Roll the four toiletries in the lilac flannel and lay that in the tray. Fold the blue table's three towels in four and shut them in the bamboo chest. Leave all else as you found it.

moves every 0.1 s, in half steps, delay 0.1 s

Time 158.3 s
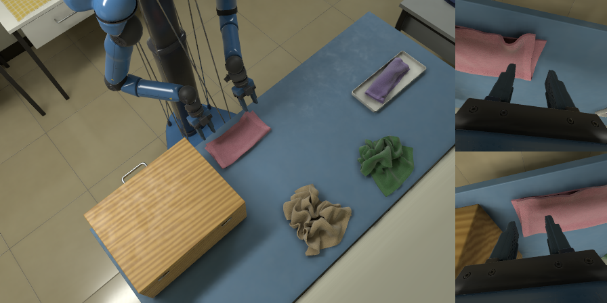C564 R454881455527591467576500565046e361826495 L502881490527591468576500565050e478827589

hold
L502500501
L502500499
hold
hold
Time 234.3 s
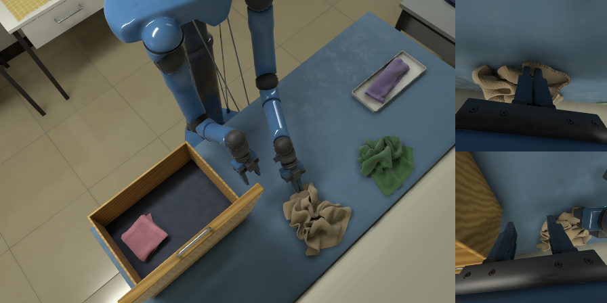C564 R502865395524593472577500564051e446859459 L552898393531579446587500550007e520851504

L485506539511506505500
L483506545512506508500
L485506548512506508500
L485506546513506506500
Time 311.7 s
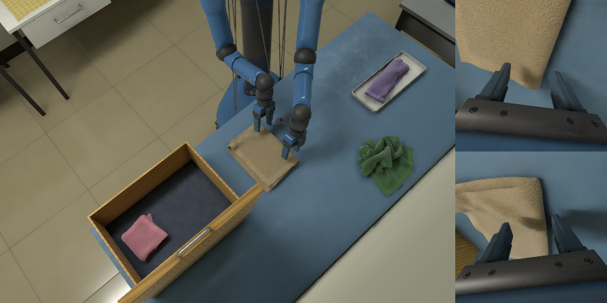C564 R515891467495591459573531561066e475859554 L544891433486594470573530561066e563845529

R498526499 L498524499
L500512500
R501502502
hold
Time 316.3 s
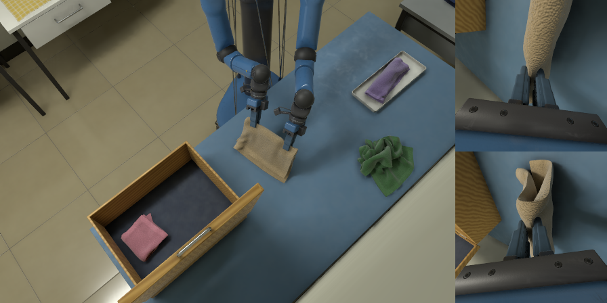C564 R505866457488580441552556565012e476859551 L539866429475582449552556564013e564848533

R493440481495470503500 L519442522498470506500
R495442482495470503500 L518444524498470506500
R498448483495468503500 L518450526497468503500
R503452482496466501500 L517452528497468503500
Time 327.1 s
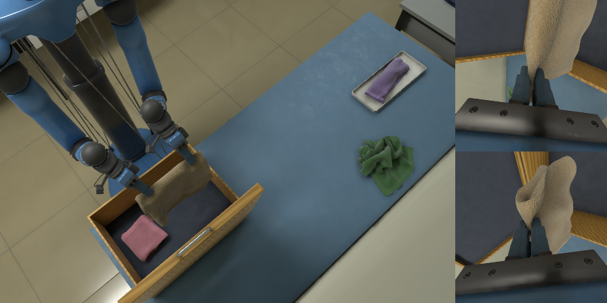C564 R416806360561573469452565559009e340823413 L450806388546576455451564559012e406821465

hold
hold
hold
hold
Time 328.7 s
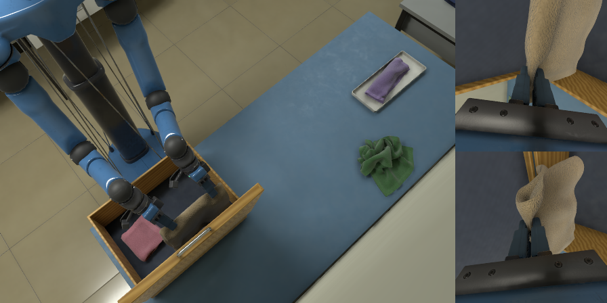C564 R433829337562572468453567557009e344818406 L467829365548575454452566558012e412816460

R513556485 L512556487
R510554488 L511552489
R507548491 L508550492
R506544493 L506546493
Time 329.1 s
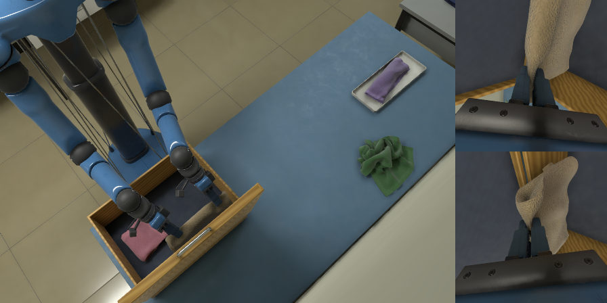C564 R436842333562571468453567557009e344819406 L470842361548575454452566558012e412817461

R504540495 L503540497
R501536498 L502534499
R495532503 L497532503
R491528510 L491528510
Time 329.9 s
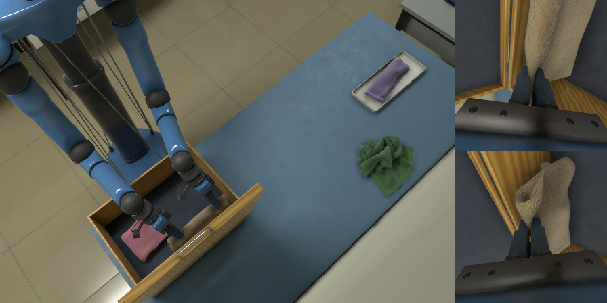C564 R433857337561573469452566558009e340821410 L467857365547575454451565558012e410820465

R469526537505498505500 L468526539505500505500
R467528538509498507500 L468528539509498507500
R468530539509500507500 L469532537510498509500
R469536537508500508500 L469536537510500509500
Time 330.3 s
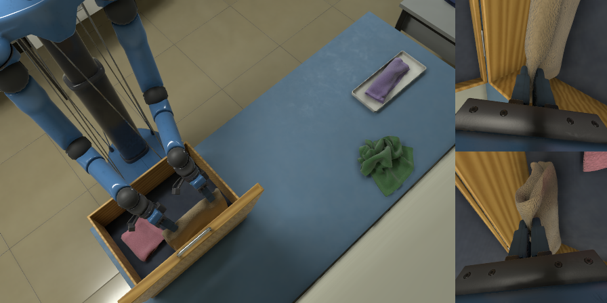C564 R426863345559576473449561561009e335825415 L460863373544579458449561561012e406824472

R470540533510500509500 L470538535508500508500
R473542532510500509500 L472542534508500508500
R473544530508500508500 L475544530510500507500
R475546530508500508500 L476548529510500507500
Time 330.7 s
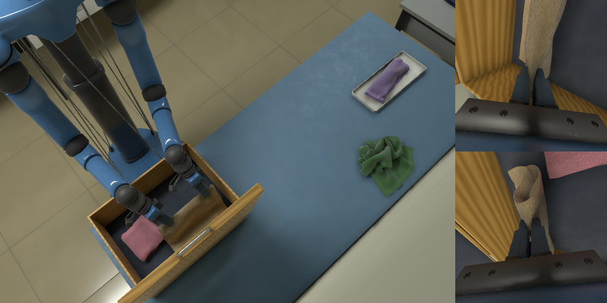C564 R420872353554581478446554565009e330828420 L454872381540584463446554565012e403827477

R478546527509500507500 L478548527508500508500
R479548523509500507500 L479548525508500508500
R482548522509500507500 L482546522509500507500
R482546520509500507500 L484544520507500506500
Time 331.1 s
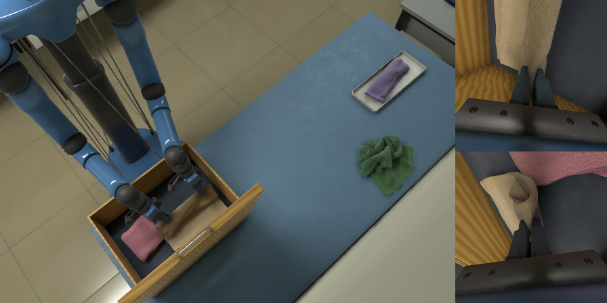C564 R415882358550585483444547568009e327829423 L449882387535588468444547568012e402828480

R489528511 L490528512505500505500
hold
hold
hold
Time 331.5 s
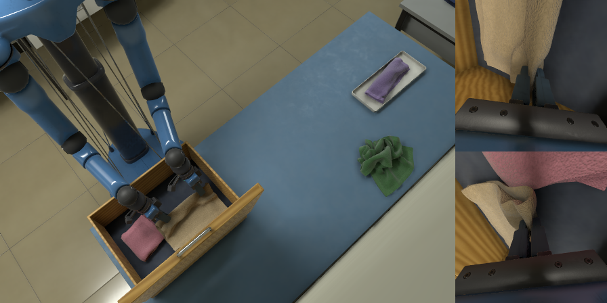C564 R413887360548586485443544569009e327830424 L447887389533590471443544569012e402828481

R487504515 L487506515
R475512530 L475512530
R469516537 L469514537
R472512534 L471512536
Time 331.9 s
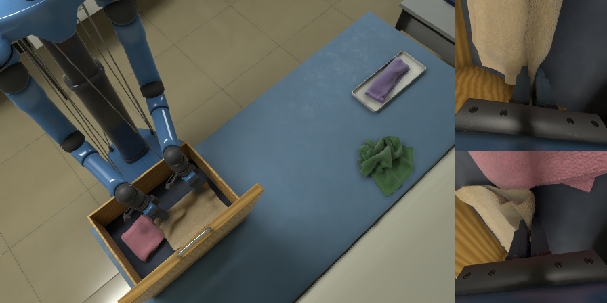C564 R410889364548586485443544569009e324831426 L444889393533590471443544569012e400829485

R482506522 L482508522
hold
hold
hold
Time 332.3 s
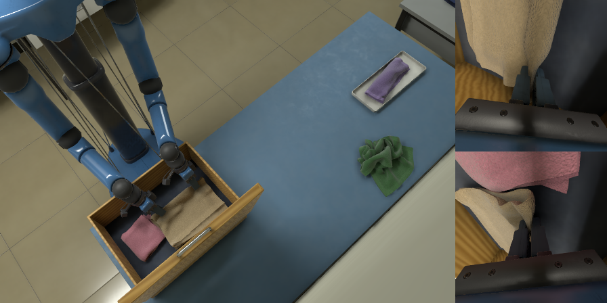C564 R407890368549586485443544569009e319832431 L441890397533590470443544569012e398831490

hold
hold
R497498503503500503533 L496498505504500501531
R496498505507500506537 L496498507507500504535
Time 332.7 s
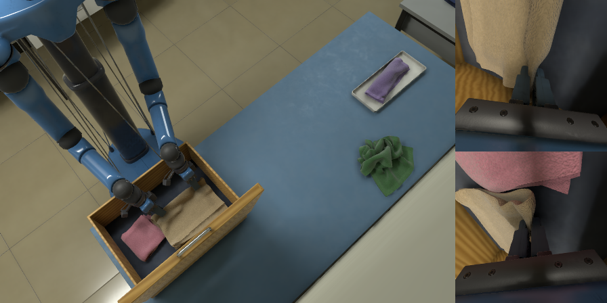C564 R407890368548586485442544569009e320832430 L441890396533590471443544569012e398831490

R494498507508500508500 L494498507508500508500
R492498508510500509500 L493496509510500509500
R490494512512500510500 L491492510512500510500
R487488515514500510500 L488490513514500510500
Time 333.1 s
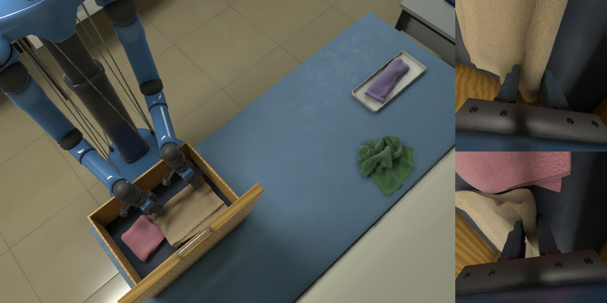C564 R405890370543590491440536572031e321832429 L440890398528593477441536572044e398830488

R485488517513500512500 L485488517514500510500
R487486515512500510500 L485484517512500510500
R493472510507500506500 L491474510507500506500
R496460505 L497460503
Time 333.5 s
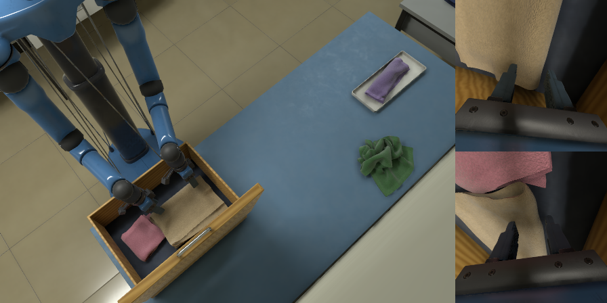C564 R403887373537593500438525575046e322831428 L437887402522597486439525575047e399830486

R499454502 L498454501
R501450498 L500450500
R513432485497500497500 L512432487497500497500
R525414470492500492500 L525412470491500493500
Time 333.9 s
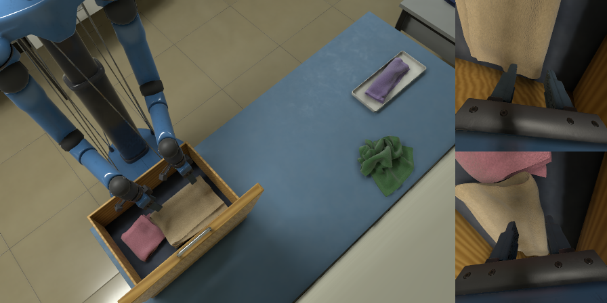C564 R403876373536593499438525574046e323831427 L437876402521597486438525575047e399830486

R531406463490500491500 L532406461490500491500
R531406463490500493500 L533408463490498491500
R527416468491500495500 L529416469493498494500
R524426473492502498500 L524426473495500496500
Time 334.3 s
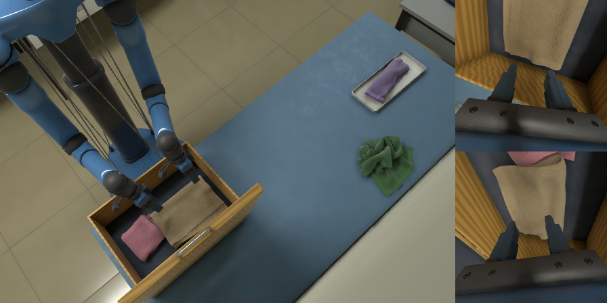C564 R409856365542591492440534572046e328829422 L443855394527594478440534572047e402827479

R521430475494502500500 L521432475497500497500
R521438477496502501500 L519436476497500497500
R513462485 L513460485
R504488495498500499500
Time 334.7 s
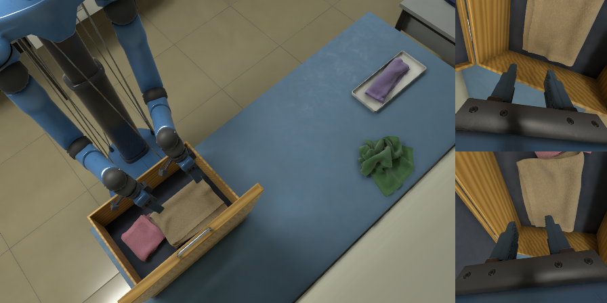C564 R414841360542590488441537572046e336825415 L448841388529593476441537571047e406823470

L500500500
hold
R499498502
hold
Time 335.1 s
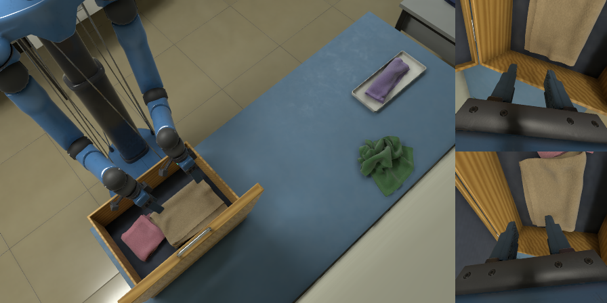C564 R414841360542590487441538571046e337825415 L448841388529593476441537571047e406823469

R499500502502508499500 L499500502502508499500
R495500503507522498500 L498500506505522495500
R493498504509530498500 L499498510508530494500
R491498504509532498500 L499498512508532494500
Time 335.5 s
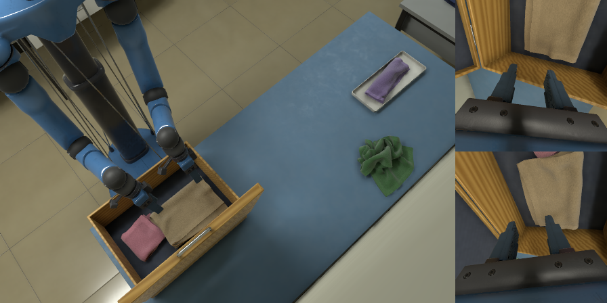C564 R413841360541590486449536579046e336825416 L448841389529593475450536578047e406823470

R491498504509534498500 L497498512508532494500
R491498504509534498500 L499498512508532492500
R491498504509532498500 L499498510508532492500
R491500504509532498500 L499500510510532494500
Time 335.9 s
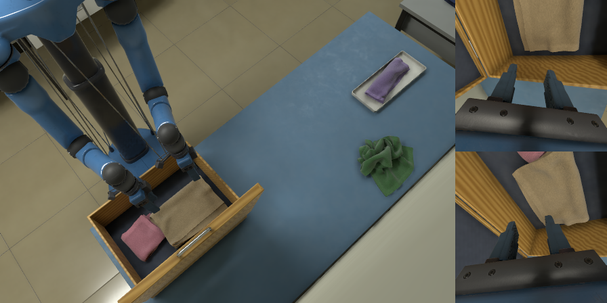C564 R411841361539590482472531591046e336826417 L448840391528593474472533590047e406824472

R491498504509534496500 L499500510510532494500
R493498504509534496500 L497498512508532494500
R493498504509532498503 L497498512508532494500
R490498506509532498500 L499498510508532494500
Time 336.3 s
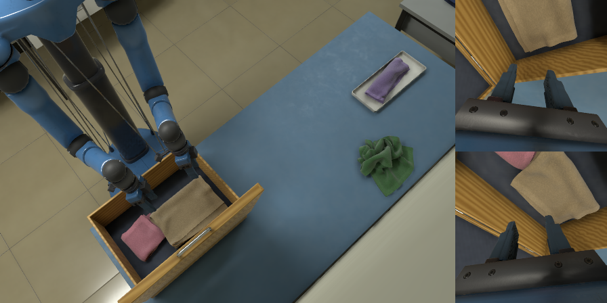C564 R409840361536591478497524597046e335826418 L447840394525593474497528596047e406825473

R490500506509534498500 L499498510508532494500
R491500504509534498500 L499498512510532494500
R491498504509532498500 L499498512510532492503
R491498504509532498500 L497500510508532492500
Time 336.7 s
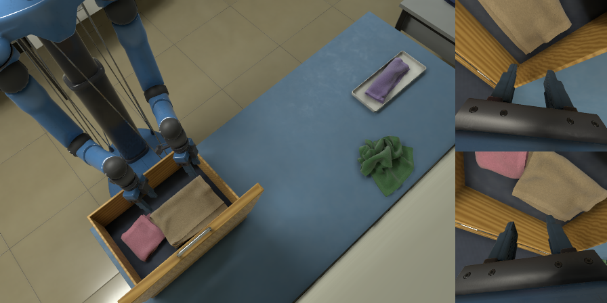C564 R407840362531592476522518596049e335826419 L447840396524594474522521595047e406825475

R490498506509532496500 L497500510508532494500
R490498506509534496500 L499498512510532494500
R490500506509534498500 L499498512510532494500
R490500506509532498500 L499498510508532494500
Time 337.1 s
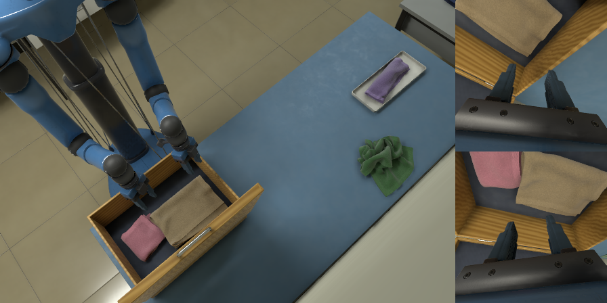C564 R405840364527593475546510588049e335827420 L447840398522594475546513588050e406826476

R491498504509532498500 L499498510508532494500
R491498504509534498500 L499498512508532494500
R492498506509534498500 L497498512508532494500
R492498506509532496500 L497500512508532492500
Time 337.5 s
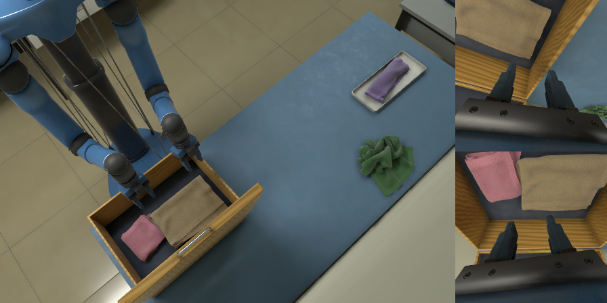C564 R403840365522594475567504574049e336826420 L447840401520595475567505574050e406826477

R493498504507524498500 L500500508508524494500
R495500503504512499500 L499498504504512499500
hold
L500500500
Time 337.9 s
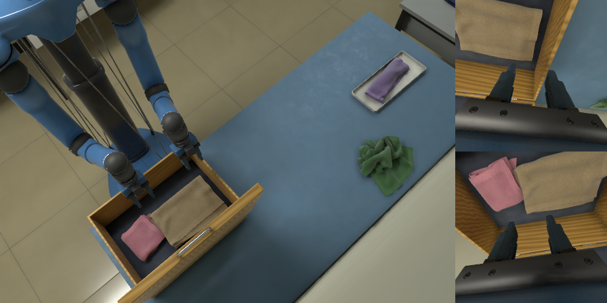C564 R402840365520595476577500564049e336826420 L446840402519595476577500563050e406826477

hold
R500498500 B500502500
B501505500
B503511500
B504516500
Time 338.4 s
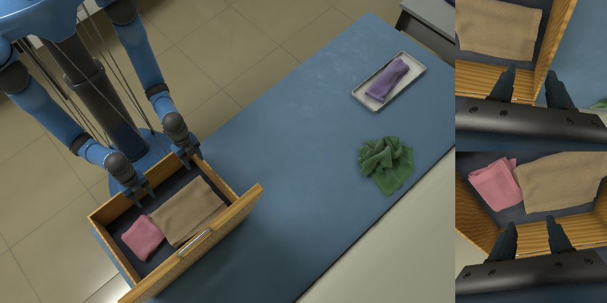C564 R403840366520595477577499564049e337826420 L447840402520595477577500564050e407826478

B505522500
B507527501
B509532501
B509537500
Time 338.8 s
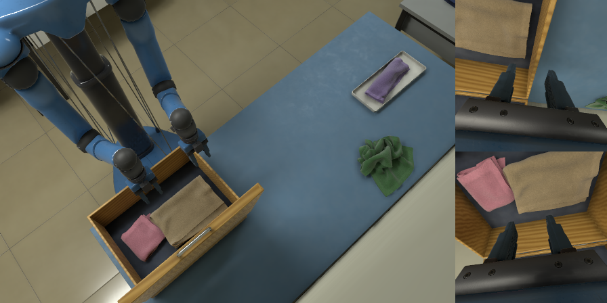C564 R411840370520595477577499564049e346826424 L455840406520595477577500564050e416826482

B510541500
B511545500
B513549500
B514554500
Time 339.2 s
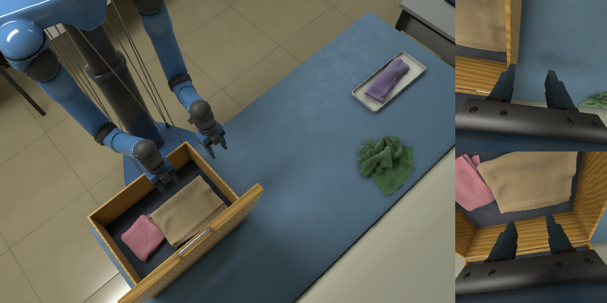C564 R428840378520595477577500564049e362826432 L472840414520595477577500564050e432826490

B514557501
B515560501
B516563501
B516565500
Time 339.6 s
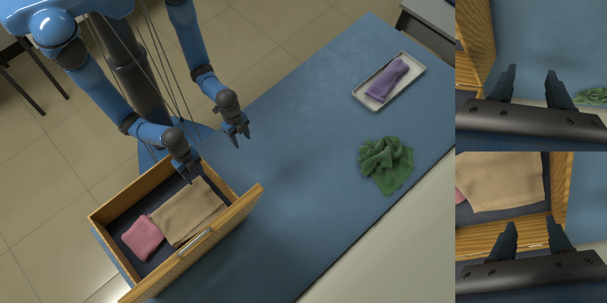C564 R452840389520595477577500564049e386826443 L496840426520595477577500564050e456826501

B516567500
B517569501
B518570501
B518570501
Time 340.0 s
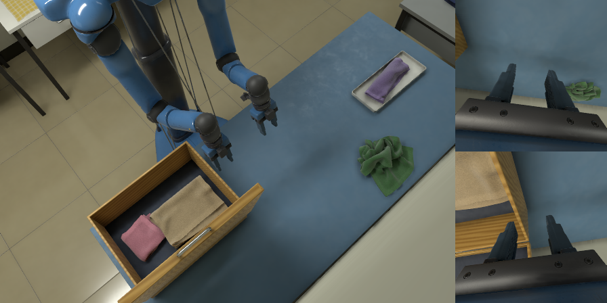C564 R479840402520595477577500564049e413826456 L523840439520595477577500564050e483826514

B518571501
B518570501
B517570500
B517569500
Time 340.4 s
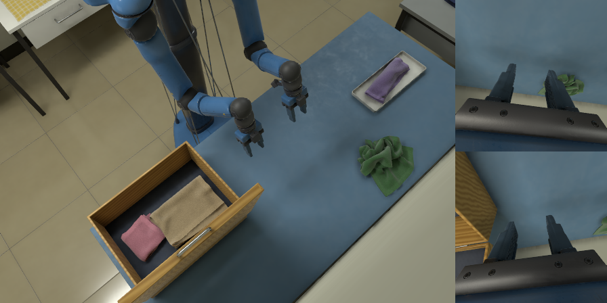C564 R509840416520595477577500564049e443826470 L553840453520595477577500564050e512826528

B517567500
B517565501
B516564501
B515561501
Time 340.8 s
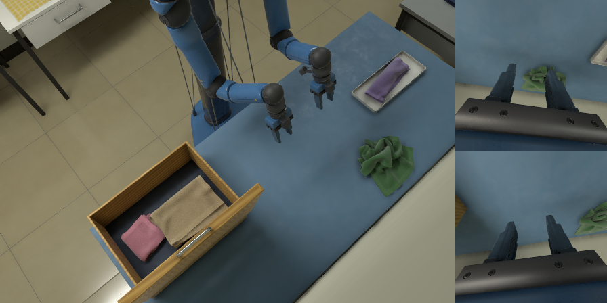C564 R537840430520595477576500564049e471826483 L581840467520595477577500564050e540826542

B514557500
B514554500
B513551500
B512547501
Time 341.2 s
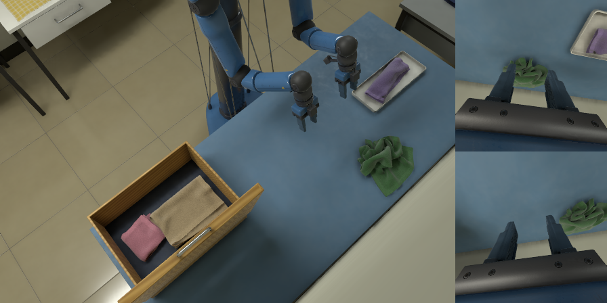C564 R562840441520595477576500565049e495826495 L605840478519595477576500564050e564826553

B510542501
B509537500
B508533500
B507528500
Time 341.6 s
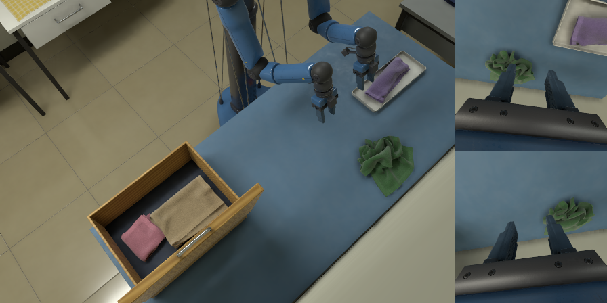C564 R580840450520595477576500565049e512826503 L623840487519595477576500565050e582826562

B506523500
B505518500
B503512500
B501506500
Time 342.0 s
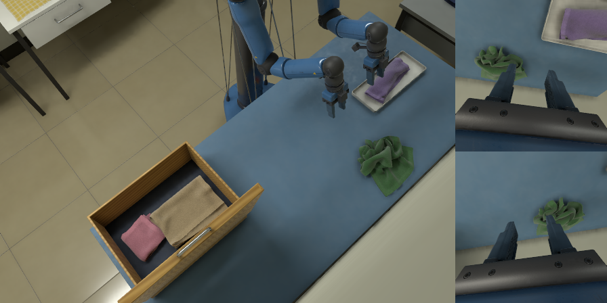C564 R589840455520595477576500565049e522826508 L633840492520595477576500565050e592826567

hold
hold
hold
hold
